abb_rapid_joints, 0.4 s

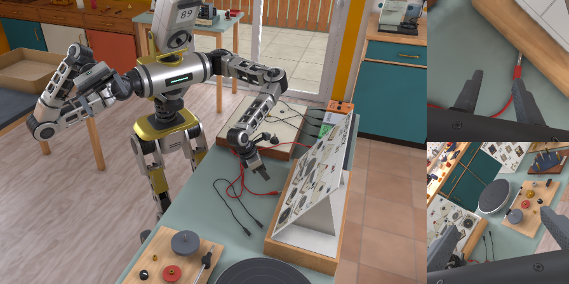R joints 19 75 56 143 -86 102 69, 299 -331 432, 90 5 -43, -15 -89 -43, 110. L joints 93 17 -112 88 -106 94 141, 491 144 78, 19 49 -85, 93 -37 -1, 41. Torso joints 392. Base. Camera 1273 -551 948, -70 42 -58, 52 85 -1
T_ROB_R: MoveAbsJ [19.3,75.1,55.9,143.4,-86.2,102.0,69.3], vmax, fine, tool0;
T_ROB_R: g_MoveTo 110.0;
T_ROB_L: MoveAbsJ [93.3,16.6,-111.6,87.8,-105.9,94.0,141.1], vmax, fine, tool0;
T_ROB_L: g_MoveTo 40.6;
Set_torso [392.0];
Set_base [0.0,0.0,0.0];

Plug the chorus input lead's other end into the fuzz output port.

T_ROB_R: MoveAbsJ [19.3,75.0,55.9,143.4,-86.3,102.0,69.2], vmax, fine, tool0;
T_ROB_L: MoveAbsJ [89.2,11.7,-113.1,73.2,-108.4,89.8,134.3], vmax, fine, tool0;
